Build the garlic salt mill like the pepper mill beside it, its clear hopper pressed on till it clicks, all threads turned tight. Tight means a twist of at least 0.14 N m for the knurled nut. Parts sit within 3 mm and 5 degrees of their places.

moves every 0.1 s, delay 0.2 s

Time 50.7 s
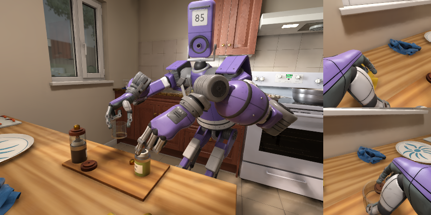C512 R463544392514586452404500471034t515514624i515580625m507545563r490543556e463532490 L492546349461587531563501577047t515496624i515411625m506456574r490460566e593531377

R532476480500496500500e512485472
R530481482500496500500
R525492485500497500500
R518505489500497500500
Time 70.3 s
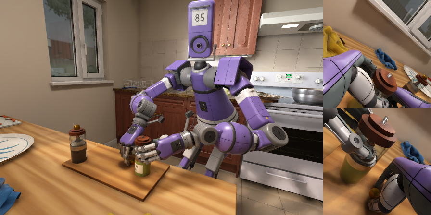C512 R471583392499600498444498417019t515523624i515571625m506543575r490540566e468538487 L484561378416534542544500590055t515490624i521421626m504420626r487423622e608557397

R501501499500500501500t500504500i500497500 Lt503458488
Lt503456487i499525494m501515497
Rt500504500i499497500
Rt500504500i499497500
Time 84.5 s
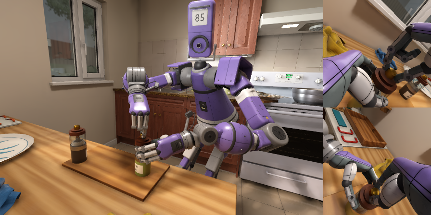C512 R483549378501600498521498402008t516530625i516563626m507544570r490542562e468518474 L484561378416534542545500590051t515487624i521423625m504421626r487423621e608557397

Rt488501500i509499500
Rt485505500i513495500
Rt489508499i511493499
Rt497510499i504491498
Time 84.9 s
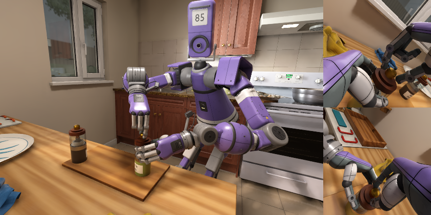C512 R483549378501600498521498402012t509528625i521565626m507544570r490542562e468518474 L484561378416534542545500590051t515487624i521422625m504421626r487423621e608557397

Rt507513499i496487497
Rt512515497i493484495
Rt514510499i493488496
Rt514510498
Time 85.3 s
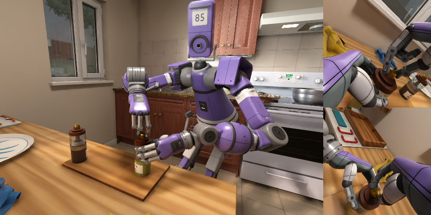C512 R483549378501600498521498402000t503537624i528557625m507544570r490542562e468518474 L484561378416534542545500590051t515487624i521423625m504421626r487423621e608557397

hold
Rt513512496i495487494
Rt513514495i495486494
Rt513515495i495486494
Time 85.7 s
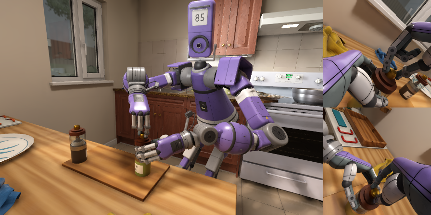C512 R483549378501600498521498402002t506534625i525559626m507544570r490542562e468518474 L484561378416534542545500590051t515487624i521423625m504421626r487423621e608557397

Rt513516494i496485494
Ri497484494
Rt510518494
Rt504499500i498500500
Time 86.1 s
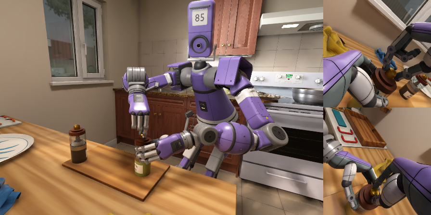C512 R483549378501600498521498402006t513532625i517562626m507544570r490542562e468518474 L484561378416534542545500590051t515488624i521423625m504421626r487423621e608557397

Rt502496500i500503500
Rt501495500i500504500
Rt497497499i502503499
Rt491500500i507501500
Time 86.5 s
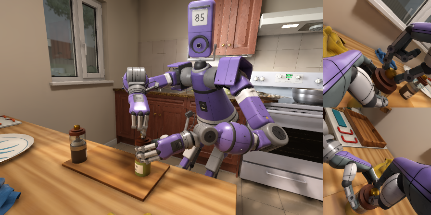C512 R483549378501600498521498402010t516529625i515564626m507544570r490542562e468518474 L484561378416534542545500590051t515487624i521423625m504421626r487423621e608557397

Rt486504500i512497500
Rt486507500i512494500
Rt493508499i507492499 Lm501514496r500506499
Rt503512499i499489498
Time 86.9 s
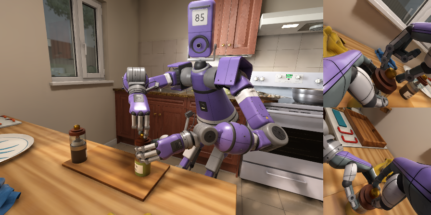C512 R483549378501600498521498402010t506529625i525565626m507544570r490542562e468518474 L484561378416534542545500590051t515487624i521423625m504421626r487423621e608557397

Rt511515498i494485496
Rt513515497i493484495
Rt514510499i494488496
Rt513510498i494488495
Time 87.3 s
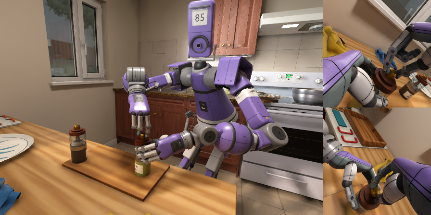C512 R483549378501600498521498402000t504537625i528557625m507544570r490542562e468518474 L484561378416534542545500590051t515487624i521423625m504421625r487423621e608557397

Rt513511497i493488494
Rt513512496
Rt513514495i495486494
R500500500t512516494i496485494
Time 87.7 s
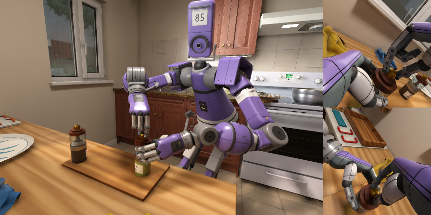C512 R483549378501600498521498402002t507534625i524560626m507544570r490542562e468518474 L484561378416534542545500590051t515488624i521423625m504421625r487423621e608557397

hold
Rt509518493i498484494
Rt508518493
Rt503498499i498503500
